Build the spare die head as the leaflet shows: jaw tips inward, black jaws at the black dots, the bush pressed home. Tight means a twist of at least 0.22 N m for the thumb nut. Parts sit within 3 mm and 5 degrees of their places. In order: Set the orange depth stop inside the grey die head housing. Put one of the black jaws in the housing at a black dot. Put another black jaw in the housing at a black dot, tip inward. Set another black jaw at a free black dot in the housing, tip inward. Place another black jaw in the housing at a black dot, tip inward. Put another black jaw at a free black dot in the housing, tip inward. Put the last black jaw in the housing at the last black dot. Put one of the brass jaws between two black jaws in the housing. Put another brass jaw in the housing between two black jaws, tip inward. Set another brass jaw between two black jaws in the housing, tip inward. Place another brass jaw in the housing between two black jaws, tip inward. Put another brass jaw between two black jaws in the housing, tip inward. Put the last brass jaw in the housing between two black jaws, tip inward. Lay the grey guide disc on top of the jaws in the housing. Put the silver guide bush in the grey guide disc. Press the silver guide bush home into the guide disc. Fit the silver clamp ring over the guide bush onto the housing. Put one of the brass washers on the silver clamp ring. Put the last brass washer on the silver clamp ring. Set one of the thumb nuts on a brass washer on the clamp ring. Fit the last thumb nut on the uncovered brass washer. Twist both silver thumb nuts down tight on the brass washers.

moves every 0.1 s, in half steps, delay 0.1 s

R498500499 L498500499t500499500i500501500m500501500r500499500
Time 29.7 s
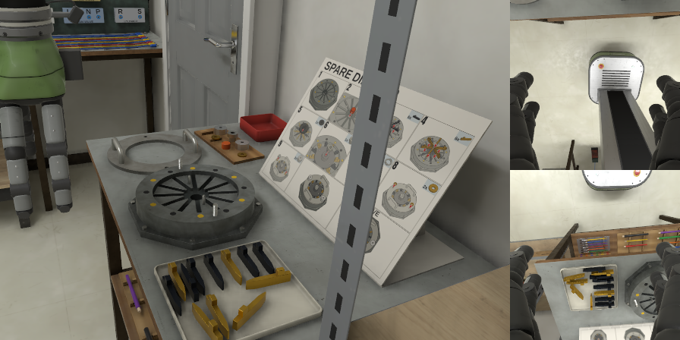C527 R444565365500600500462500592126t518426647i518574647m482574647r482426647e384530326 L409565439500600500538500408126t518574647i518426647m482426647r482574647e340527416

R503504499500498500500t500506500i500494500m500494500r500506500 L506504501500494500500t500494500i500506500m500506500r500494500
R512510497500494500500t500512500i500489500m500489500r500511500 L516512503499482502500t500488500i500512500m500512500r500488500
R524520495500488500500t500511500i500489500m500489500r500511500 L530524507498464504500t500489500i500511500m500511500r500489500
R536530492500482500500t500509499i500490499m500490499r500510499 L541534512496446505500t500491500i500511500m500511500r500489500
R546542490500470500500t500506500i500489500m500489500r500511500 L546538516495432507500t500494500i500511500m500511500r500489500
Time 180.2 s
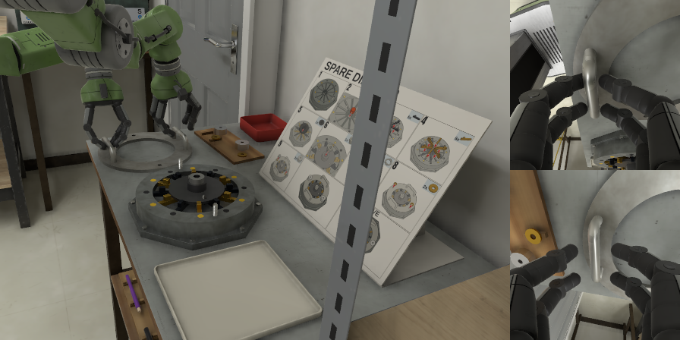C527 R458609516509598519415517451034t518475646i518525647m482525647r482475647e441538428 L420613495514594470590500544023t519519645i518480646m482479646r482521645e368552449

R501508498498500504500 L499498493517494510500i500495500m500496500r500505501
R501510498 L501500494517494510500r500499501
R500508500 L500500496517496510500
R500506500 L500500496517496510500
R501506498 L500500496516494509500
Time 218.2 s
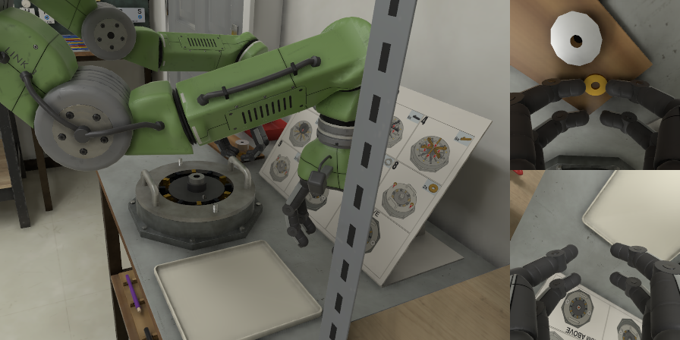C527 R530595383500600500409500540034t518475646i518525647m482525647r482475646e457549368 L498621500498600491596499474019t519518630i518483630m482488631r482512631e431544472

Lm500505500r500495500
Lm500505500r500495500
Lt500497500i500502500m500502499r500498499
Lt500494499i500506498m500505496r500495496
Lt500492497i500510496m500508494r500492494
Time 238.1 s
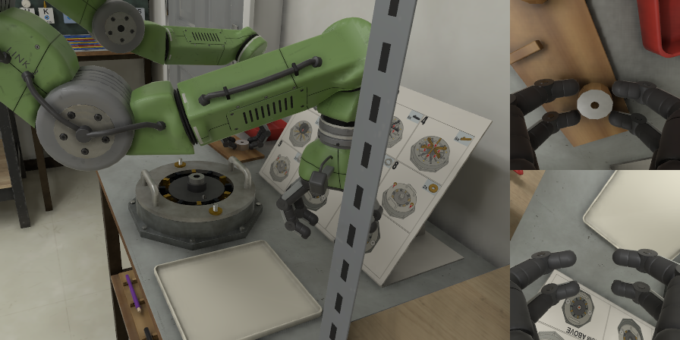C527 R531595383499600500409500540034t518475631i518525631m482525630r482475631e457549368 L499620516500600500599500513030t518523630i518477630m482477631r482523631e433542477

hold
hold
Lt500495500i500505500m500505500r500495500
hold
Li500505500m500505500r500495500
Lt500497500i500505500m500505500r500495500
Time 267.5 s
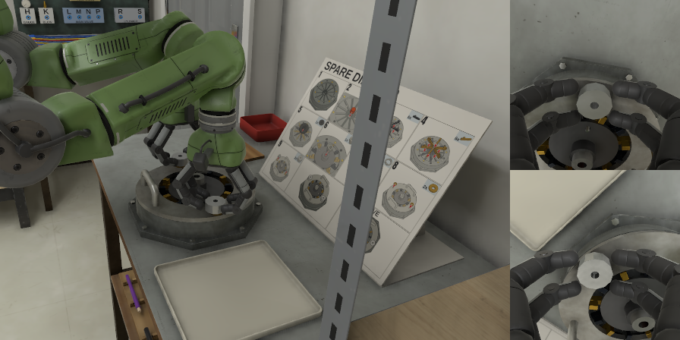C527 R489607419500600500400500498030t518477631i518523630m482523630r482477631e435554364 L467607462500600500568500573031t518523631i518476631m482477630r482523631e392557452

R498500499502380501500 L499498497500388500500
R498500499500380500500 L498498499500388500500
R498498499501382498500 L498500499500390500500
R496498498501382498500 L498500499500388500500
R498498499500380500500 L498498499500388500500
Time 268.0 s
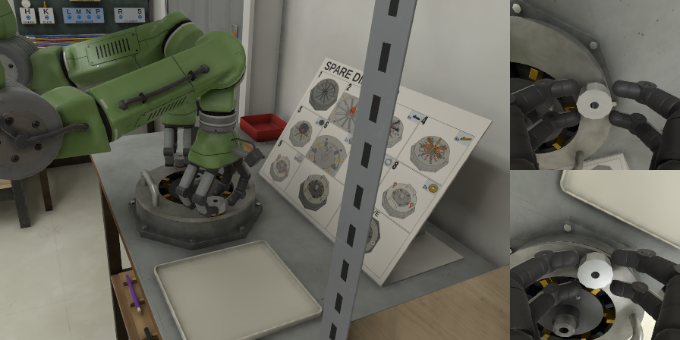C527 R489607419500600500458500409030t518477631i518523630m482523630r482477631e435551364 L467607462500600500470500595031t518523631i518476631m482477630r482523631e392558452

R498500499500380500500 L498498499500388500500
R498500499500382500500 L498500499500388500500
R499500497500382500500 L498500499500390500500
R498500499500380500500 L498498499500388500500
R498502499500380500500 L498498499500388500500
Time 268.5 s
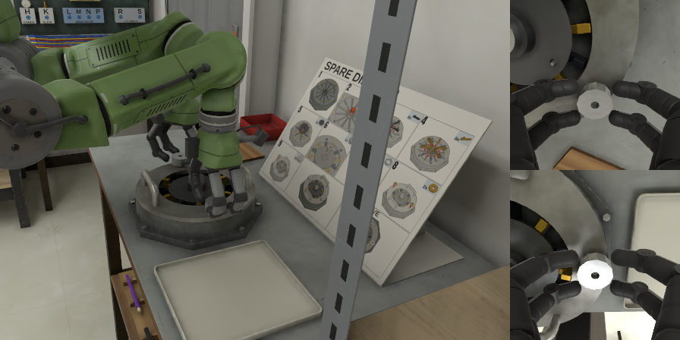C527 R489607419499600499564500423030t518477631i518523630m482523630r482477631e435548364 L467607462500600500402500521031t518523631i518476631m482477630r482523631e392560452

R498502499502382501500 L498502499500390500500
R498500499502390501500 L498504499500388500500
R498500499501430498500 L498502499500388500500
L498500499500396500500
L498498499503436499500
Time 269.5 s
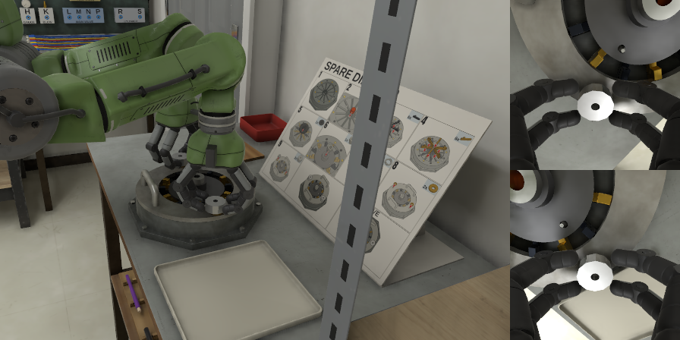C527 R489608419500600500599500489030t518477631i518523630m482523630r482477631e435546364 L467608462500600500439500421031t518523631i518476631m482477630r482523631e392560452

R499500497500506500500t500504500i500495500m500495500r500505500 L498498499498504499500t500495500i500506499m500505500r500494499
R498498499500508500500t500504500r500505500 L498498499498506499500
R498498499500510500500t500503500i500495500m500495500r500505500 L498498499500510500500t500497500i500505500m500505500r500495500
R498500499500526500500t500503500i500495500m500495500r500505500 L498500499500528500500t500498500i500505500m500505500r500495500
R498500499500548500500t500503500i500495500m500495500r500505500 L498500499500548500500t500497500i500505500m500505500r500500501
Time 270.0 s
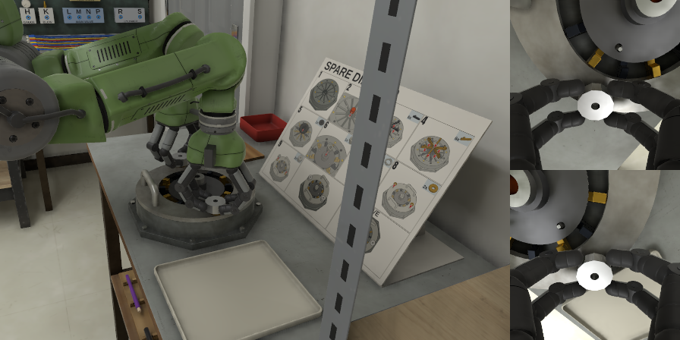C527 R489608418500600500597500477019t518482631i518517630m482517630r482484631e435546364 L467608462500600499430499429019t518518631i518483631m482484630r482516631e393560452

R498498499500576500500t500503500i500495500m500495500r500505500 L498500499500576500500t500501500i500501500m500501500r500499500
R498498499501598498500t500504500i500501500m500498500r500499500 L499500497500598500500t500498498i500504498m500504498r500495497
R498500499501608498500t500500499i500498499m500498499r500503499 L499500497500610500500t500495496i500509495m500508495r500490494
R498500499500610500500t500503497i500493496m500493496r500508496 L497498497500612500500t500493496i500511493m500510494r500488493
R498500499500610500500t500506495i500488494m500488493r500512493 L497498497500612500500r500490495
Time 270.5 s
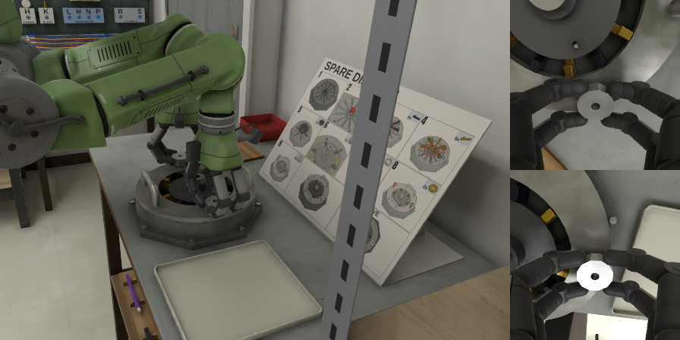C527 R489608418500600500534500406015t518484630i518515630m482515631r482486631e435549364 L467608463500600500402500520017t518517630i518484630m482485630r482514630e392560452

R498498499500612500500t500507495i500487493m500487492r500514492 L496498498500612500500
R498498499500612500500t500507496 L496498498500612500500
R500498500500610500500 L496498498500610500500r500491495
R500498500500610500500 L496498498500610500500
R498498499499610497500 L496498498500612500500
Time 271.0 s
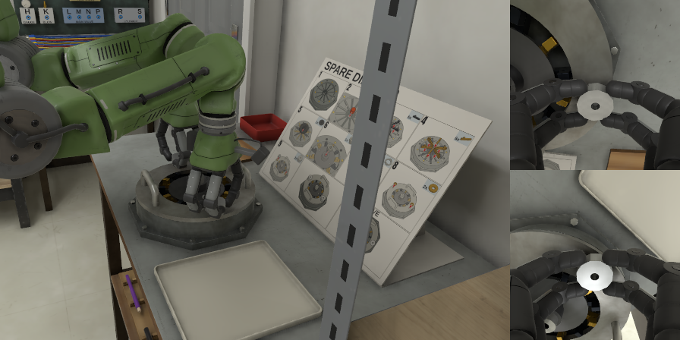C527 R489608419500600500436500423014t518484630i518515630m482515631r482486631e435552364 L467608462500600500468500595017t518517630i518484630m482485630r482514630e392559452

R498498499498612499500 L496498498500612500500
R500498500500612500500 L496498498500612500500
R498498499500612500500 L496498500500612500500
R498498499500612500500 L497498501500612500500
R499498497500610500500 L497498501500612500500
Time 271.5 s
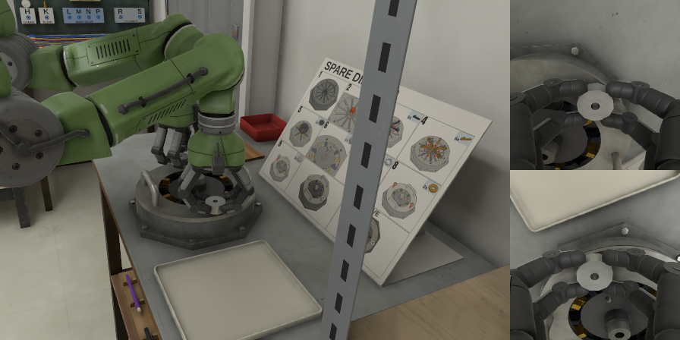C527 R489608419500600500400500507014t518484630i518515630m482515631r482486631e435554364 L467608462500600500558500581017t518517630i518484630m482485630r482514630e392557452

R499498497500610500500 L497498501500612500500
R498498499500610500500 L497498501500610500500
R498498499500610500500 L497498501500610500500
R498498499500612500500 L497498501500612500500
R498498499500612500500 L497498501498612499500
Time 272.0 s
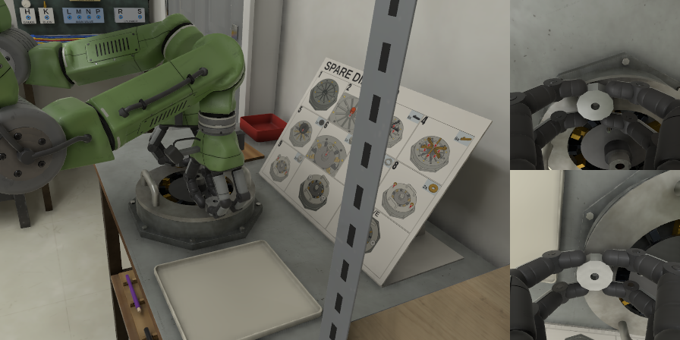C527 R489608419500600500465500594014t518484630i518515630m482515631r482486631e435556364 L467608462500600500598500480017t518517630i518484630m482485630r482514630e391555452

R498498499500612500500 L499498502498612499500
R498498499500610500500 L500498500500610500500
R498498499500610500500 L500498500501612498500
R498498499500610500500 L500498500500612500500
R498498499500610500500 L500498500500610500500i500512493m500511494r500492496
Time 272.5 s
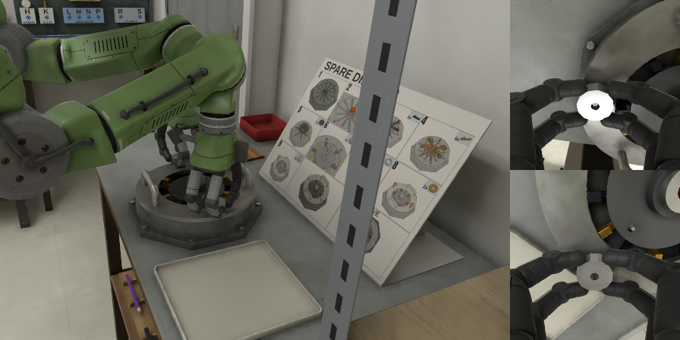C527 R489608419500600500554501584014t518484630i518515630m482515631r482486631e436558365 L467608462500600500541500409017t518517630i518484630m482485630r482514630e391553452

R498498499500612500500 L500498500500612500500
R498498499501612498500e498502499 L500498500500612500500e500498500
R498498499501604498500 L501498498500604500500
R498498499500564500500 L499498497500566500500
R498498499500522500500
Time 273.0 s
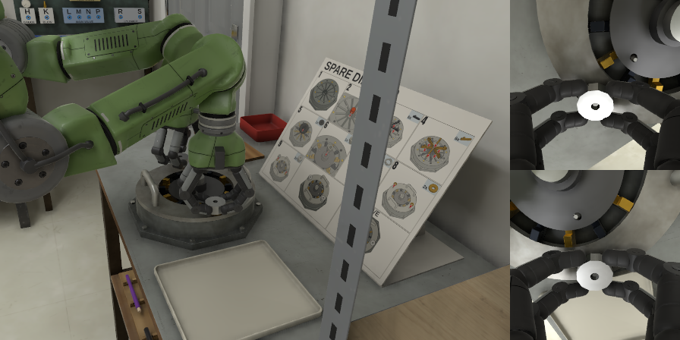C527 R489608418500600500600500508014t518484630i518515630m482515631r482486631e436559365 L467608463500600500453500412017t518517630i518484630m482485630r482514630e391551452

hold
Rt500505497i500489494m500488493r500512493 L499498497500500500500
R498498499500500500500t500504498i500490495m500490494r500511494
Ri500491496r500510495
Rt500503498i500493496m500493496r500508496 Lt500495498i500509495m500508496r500494498
R497498501500498500500t500501500i500498499m500497499r500503499 L499498497500496500500t500498499i500503498m500503498r500498499
R497498501500496500500t500499500i500501500m500501500r500499500 L499498497500494500500t500501500i500499500m500499500r500501500
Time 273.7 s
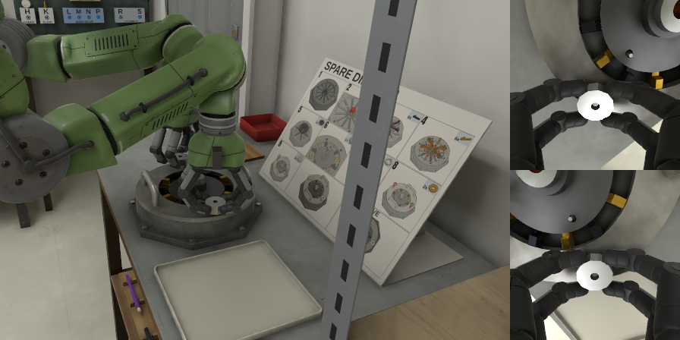C527 R489608418500600500600500508014t519484631i518515631m482515631r482486631e436559365 L467608462500600500453500412017t518517630i518484630m482485630r482514630e391551452

R497498501500494500500t500498500 L499498497500492500500t500502500
R498498499500488500500t500497500i500502500m500502500r500498500 L499498497501488498500t500503500i500498500m500498500r500503500
R498498499500472500500t500497500i500503500m500503500r500497500 L501496498501472498500t500503500i500497500m500497500r500503500
R498496499501452498500t500495500i500506500m500507500r500493500 L499494497500452500500t500505500i500494500m500493500r500508500
R498496499501422498500i500506500 L498496499500424500500t500503500i500494500m500493500r500508500
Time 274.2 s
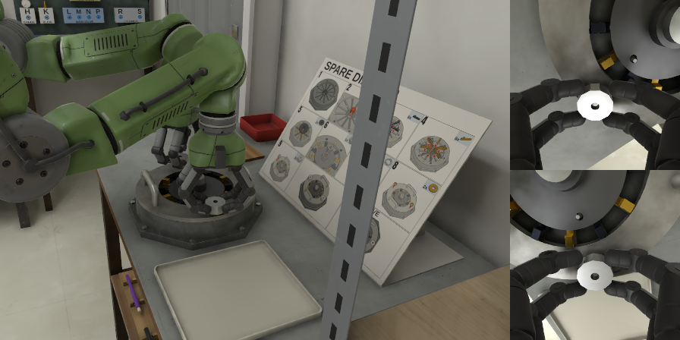C527 R489607419500600500595500530022t519480631i518518631m482519631r482482631e436559365 L467607462500600500473500404025t518522630i518481630m482481630r482518630e391552452

R498498499500394500500t500497500 L498498499500400500500i500496500m500495500r500507500
R498498499500382500500 L498498499500390500500m500499500r500502500
R499500497500380500500r500499499 L498498499500388500500
R498498499500382500500 L498500499500390500500
R498498499500382500500 L498500499500390500500
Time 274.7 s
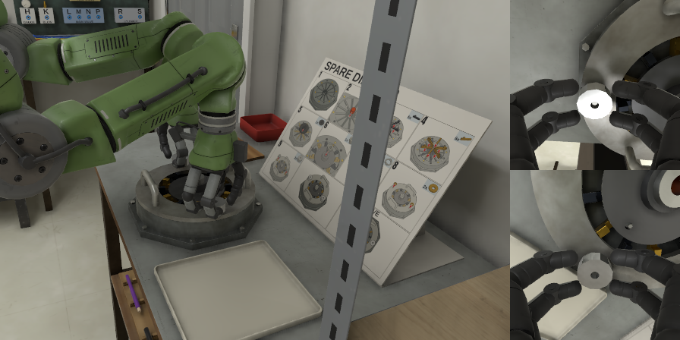C527 R489607419500600500521500598030t519477631i518523631m482523631r482477631e435557365 L467607462500600500566500425031t518523630i518477630m482477630r482523630e391554452

R498498499500380500500 L498498499500388500500
R498500499500380500500 L498498499500388500500
R498500499500382500500 L498500499500390500500
R498498499501382498500 L498500499502390501500
R498498499501380498500 L498498499502388501500
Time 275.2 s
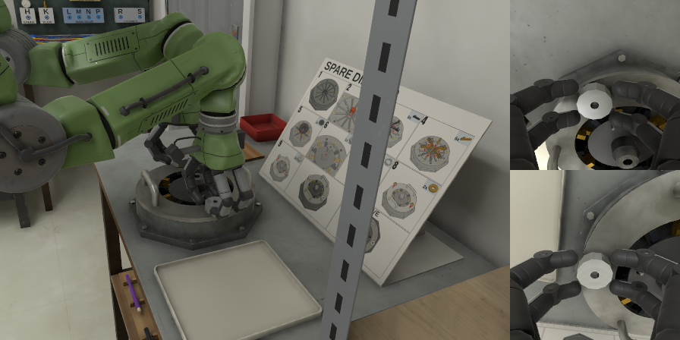C527 R489607419500600500414500552030t519477631i518523631m482523631r482477630e435555364 L467607462500600501595500530031t518523630i518477630m482477630r482523630e392556452

R498500499500380500500 L499498497500388500500
R498500499500382500500 L498498499500388500500
R498498499500382500500 L498500499500390500500
R498498499500380500500 L498500499500390500500
R498498499500380500500 L498500499500390500500
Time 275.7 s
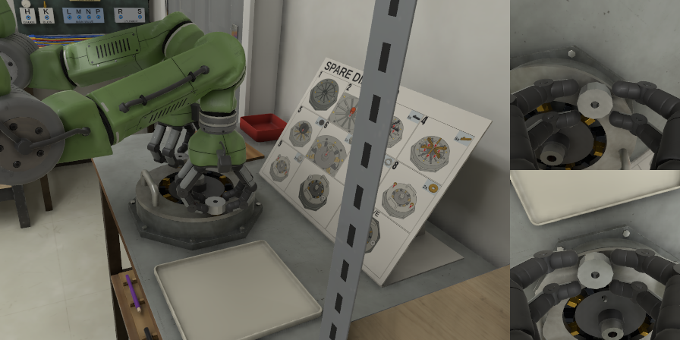C527 R489607419499600500411499455030t519477631i518523631m482523631r482477630e435553364 L467607462499600500532500595031t518523630i518477630m482477630r482523630e392558452

R498498499501382498500 L498498499500388500500
R496500498501382498500 L498498499500388500500
R498500499500382500500 L498498499500390500500
R498498499500382500500 L498500499500390500500
R498498499500380500500 L498500499500388500500
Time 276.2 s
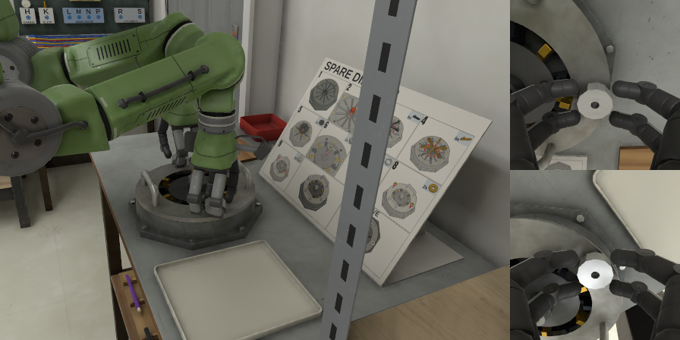C527 R489607419500600500502500400030t519477631i518523631m482523631r482477630e435550364 L467607462500600500434500575031t518523630i518477630m482477630r482523630e392559452

R499500497500380500500 L498498499500388500500
R499502497500380500500 L498498499500388500500
R498504499500382500500 L498498499500390500500
R497502501502382501500 L498502499500390500500
R498498499502390501500 L498504499500388500500
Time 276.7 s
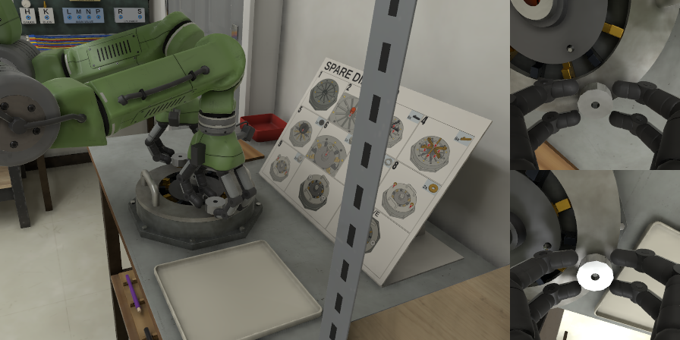C527 R489608419500600500595500468030t519477631i518523631m482523631r482477630e435547364 L467608462500600499405500470031t518523630i518477630m482477630r482523630e392560452

R499498497500430500500 L498502499500388500500
L498500499500396500500
L498500499500436500500
L498498499
hold
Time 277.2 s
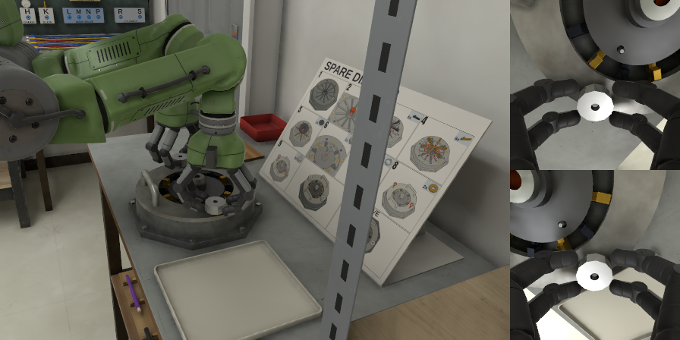C527 R489608419500600500599500488030t519477631i518523631m482523631r482477630e435546364 L467608462500600499439499421031t518523630i518477630m482477630r482523630e392561452

L498500499502500501500
L498500499
hold
Rt500503500i500497500m500497499r500502500 Lt500496500i500503500m500502500r500498500
R498500499501502498500t500506500i500495500m500494499r500505500 L498498499499502497500t500494500i500505500m500505500r500496500
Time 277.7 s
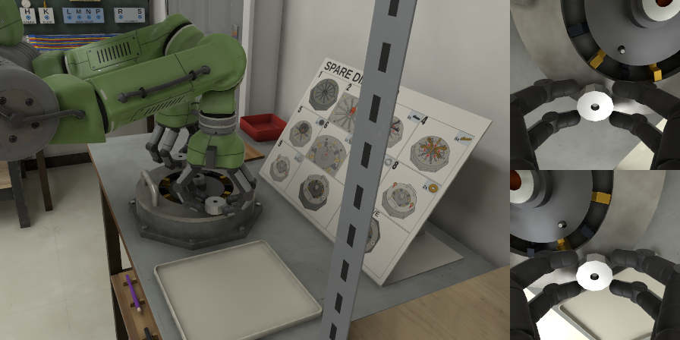C527 R489608419500600500599500488028t519478631i518522631m482522631r482477630e435546364 L467608462500600500439500421029t518522630i518477630m482478630r482523630e393561452

R498500499501504498500i500495500 L498498499499504497500
R496498498500506500500i500495500m500495500r500505500 L498498499500506500500i500505500m500505500r500496500
R498498499500510500500t500502500i500495500m500495500r500505500 L498498499500512500500t500498500i500505500m500505500r500496500
R498498499500526500500t500502500i500495500m500498500r500505500 L498500499500528500500i500505500m500505500r500496500
R498498499500548500500t500498500i500494500m500501500r500505500 L498500499500546500500t500497500i500505500m500505500r500496500
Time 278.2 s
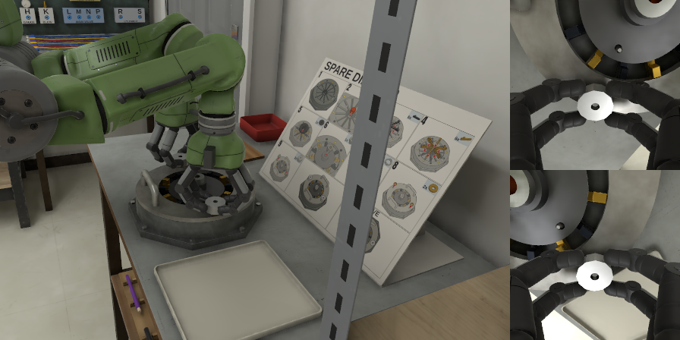C527 R489608418500600500597500476017t519483631i518516631m482516631r482484631e435546364 L467608462500600499430500429016t518516630i518485630m482485630r482517630e392561452

R497500501500572500500r500505500 L498500499500572500500i500505500m500499500r500496500
R498500499501592498500i500493499r500506500 L496500498500594500500t500501500i500502499m500502499r500498499
R498500499501602498500 L496500498500602500500t500497498i500507496m500507497r500494497
R498502499500604500500i500492498r500507499 L498500499500602500500t500495496i500512492m500512493r500490494
R498502499500604500500i500491498 L498500499500604500500t500494496i500513492m500513493r500488493
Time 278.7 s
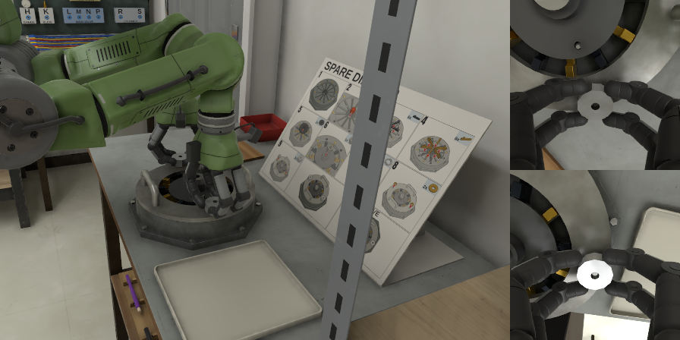C527 R489608419500600500548500412018t519481631i518515633m482518631r482485632e435549364 L467608462500600499400500504014t518516630i518485631m482486630r482516630e392560452

R498502499500604500500 L498500499500606500500
R498504499500602500500i500491497r500508498 L498500499500604500500
R498504499500604500500i500490497 L498500499500604500500
R498504499500604500500 L498500499500604500500
R498504499499604502500r500509498 L498500499500604500500
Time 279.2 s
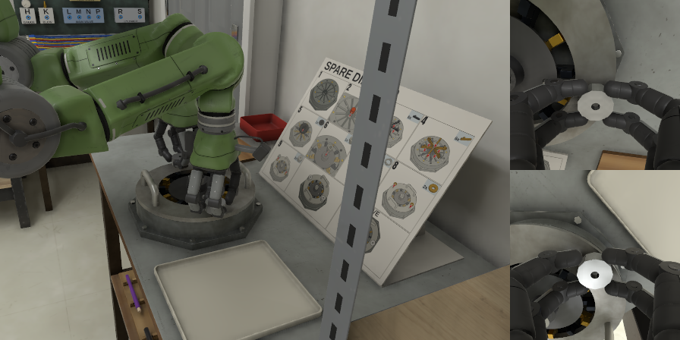C527 R489607419501600500454500411018t519481631i518515634m482518631r482485633e435551364 L467608462500600500448500586014t518516630i518485631m482486630r482516630e392559452

R498504499499602502500 L497500501500604500500
R498506499500602500500r500506497 L497500501500604500500
R498506499498604499500t500504499i500491494m500496498r500508495 L498500499500604500500
R498506499499604502500t500507497i500486491m500491496r500512492 L500500500500604500500
R500504500500604500500t500509496i500482489m500488494r500517490 L500500500500604500500
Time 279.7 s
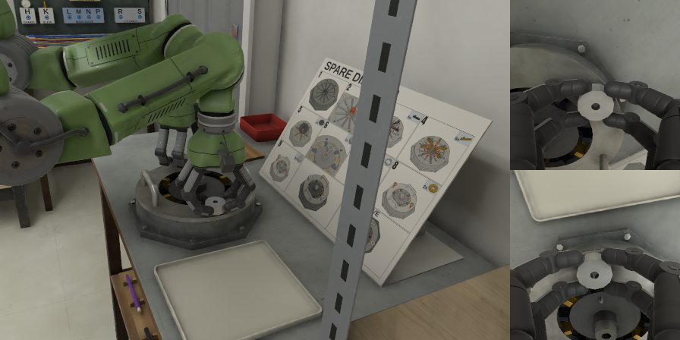C527 R489608419500600500400500497014t519484630i518514633m482515630r482485632e435554364 L467608462500600500551500586014t518516630i518485631m482486630r482516630e392558452

R500504500500604500500i500481489m500489494r500518490 L500500500500604500500
R500502500500604500500 L500500500500604500500
R498502499500602500500 L500500500500604500500
R498502499500602500500t500507496 L500500500500604500500
R498502499499604502500 L500500500500604500500
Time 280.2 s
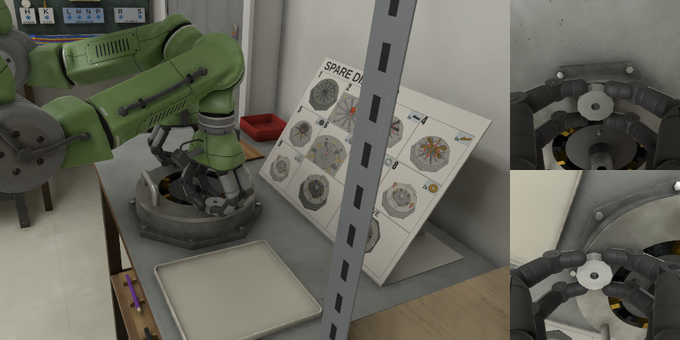C527 R489608419500600500441500581013t519485630i518514633m482515630r482485632e435556364 L467608462499600500600501506014t518516629i518485631m482486630r482516630e392556452

R498502499499604502500 L500500500500604500500
R498502499500604500500 L498500499501604498500
R498502499500604500500 L498500499501604498500
R498502499500602500500 L499500497500604500500
R498502499500602500500 L499500497500604500500
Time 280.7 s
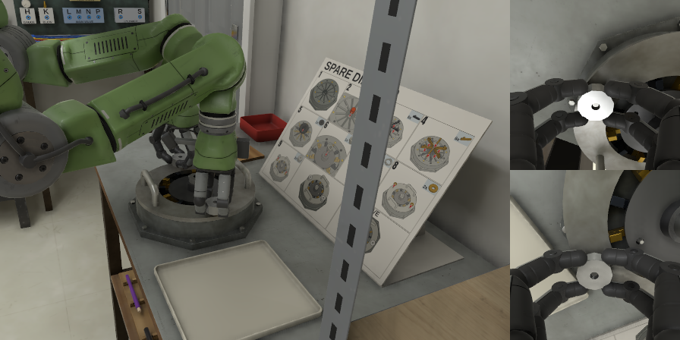C527 R489608419500600500525500597012t519486630i518514633m482515630r482485632e436558365 L467608462500600501568500427014t518516630i518485631m482486630r482516630e391554452

R498502499500604500500e500502500 L499500497500604500500e500500500
R498502499500604500500 L499500497500604500500
R496504498500604500500 L499500497500604500500
R496502498500602500500 L499500497500604500500
R496502498500596500500 L499500497498598499500
